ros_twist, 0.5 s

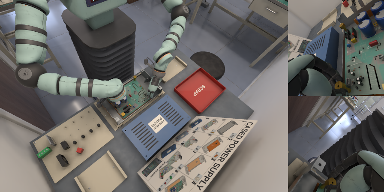R 331 -212 48, 0 0 -100, -99 13 0, 9, tips 12 27 105, 18 49 105, 3 50 105. L 467 -27 46, 0 1 -100, -55 83 0, 11, tips 13 -27 104, 18 -52 105, 3 -50 105. Base. Camera 699 -352 731, -31 37 -88, 65 75 8

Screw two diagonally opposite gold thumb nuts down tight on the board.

right_twist: {linear: {x: -0.001, y: 0.001, z: 0.000}, angular: {x: -0.01, y: 0.00, z: -2.02}}
right_gripper: {position: 0.000}
right_thumb: {thumb_x: 0.000, thumb_y: 0.003, thumb_z: -0.001}
right_index: {index_x: 0.000, index_y: -0.002, index_z: -0.001}
right_middle: {middle_x: 0.000, middle_y: -0.002, middle_z: -0.001}
left_twist: {linear: {x: 0.001, y: 0.001, z: 0.000}, angular: {x: 0.00, y: -0.01, z: -2.00}}
left_gripper: {position: 0.000}
left_thumb: {thumb_x: -0.002, thumb_y: -0.009, thumb_z: -0.004}
left_index: {index_x: 0.000, index_y: 0.006, index_z: -0.002}
left_middle: {middle_x: 0.000, middle_y: 0.003, middle_z: 0.000}
cmd_vel: {linear: {x: 0.000, y: 0.000}, angular: {z: 0.000}}
